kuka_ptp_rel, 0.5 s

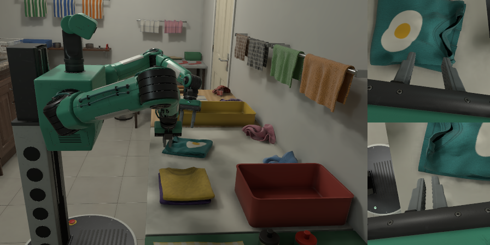R joints 118 34 -123 128 -78 38 -6, 428 -39 63, 0 43 -90, 100 0 0, 11. L joints 107 42 -108 108 -61 63 -53, 524 105 97, -14 -40 -91, -94 34 -1, 45. Torso joints 506. Base. Camera 373 -1257 610, 9 93 -34, 100 -9 3

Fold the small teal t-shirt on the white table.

R: PTP_REL {A1 2.84, A2 -4.36, A3 -1.43, A4 1.91, A5 -10.84, A6 -4.26, A7 24.32}
R: GRIP(40.5)
L: PTP_REL {A1 -1.40, A2 3.25, A3 -0.25, A4 5.08, A5 -1.47, A6 -2.25, A7 0.33}
L: GRIP(40.5)
